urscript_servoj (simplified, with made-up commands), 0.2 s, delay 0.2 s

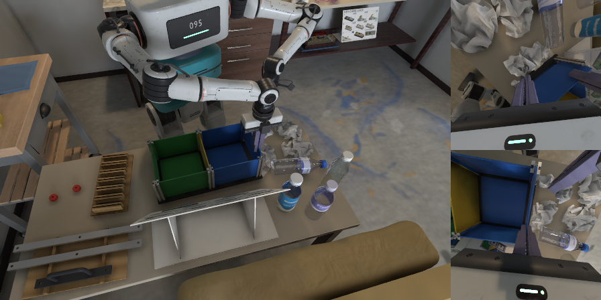R joints 93 3 -105 72 -83 77 87, 488 27 893, 0 -1 -100, 33 95 -1, 3. L joints 74 57 -99 127 -120 54 -54, 393 125 851, 24 -36 -90, 70 -58 42, 2. Torso joints 384. Base. Camera 892 -409 1616, -50 36 -79, 58 82 1
right: servoj([1.6153, 0.0443, -1.8260, 1.2570, -1.4539, 1.3521, 1.5271])
right: rq_move(249)
left: servoj([1.2900, 0.9970, -1.7255, 2.2226, -2.0988, 0.9360, -0.9388])
left: rq_move(250)
set_torso([0.384])
set_base([0.000, 0.000, 0.0000])

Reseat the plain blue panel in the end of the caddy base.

right: servoj([1.6320, 0.0479, -1.8151, 1.2628, -1.4426, 1.3683, 1.5272])
right: rq_move(255)
left: servoj([1.2894, 0.9978, -1.7255, 2.2232, -2.1001, 0.9351, -0.9384])
left: rq_move(255)
set_base([0.000, 0.000, 0.0003])
